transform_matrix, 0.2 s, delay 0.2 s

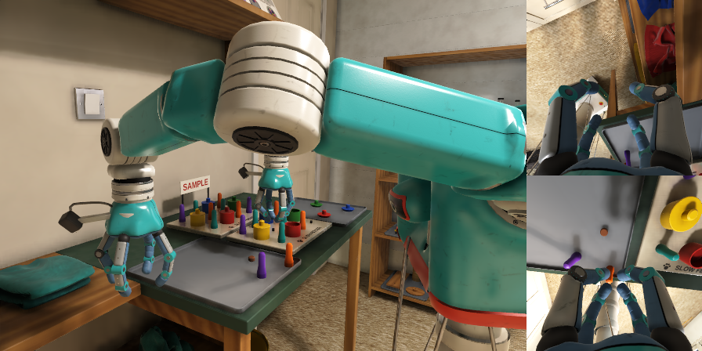R 420 -118 118, 0 0 -100, -82 -57 0, 18, tips 0 -17 121, 15 0 120, 0 15 120, -14 0 120. L 575 244 112, 1 1 -100, 99 13 1, 60, tips 0 37 123, 37 0 123, 0 -37 123, -37 0 123. Base. Camera 274 709 363, 21 -96 -16, -98 -21 1
right matrix: 0.566 -0.824 0.002 0.420 -0.824 -0.566 -0.001 -0.118 0.002 -0.002 -1.000 0.118; gripper: 0.018; thumb: 0.000 -0.017 0.121; index: 0.015 0.000 0.120; middle: 0.000 0.015 0.120; ring: -0.014 0.000 0.120
left matrix: -0.132 0.991 0.005 0.575 0.991 0.132 0.005 0.244 0.004 0.006 -1.000 0.112; gripper: 0.060; thumb: 0.000 0.037 0.123; index: 0.037 0.000 0.123; middle: 0.000 -0.037 0.123; ring: -0.037 0.000 0.123
base: 0.000 0.000 0.000

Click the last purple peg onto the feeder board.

right matrix: 0.567 -0.824 0.005 0.431 -0.824 -0.567 0.003 -0.040 0.000 -0.005 -1.000 0.093; gripper: 0.032; thumb: 0.000 -0.023 0.123; index: 0.023 0.000 0.123; middle: 0.000 0.023 0.123; ring: -0.023 0.000 0.123
left matrix: -0.132 0.991 0.004 0.575 0.991 0.132 0.005 0.244 0.004 0.004 -1.000 0.111
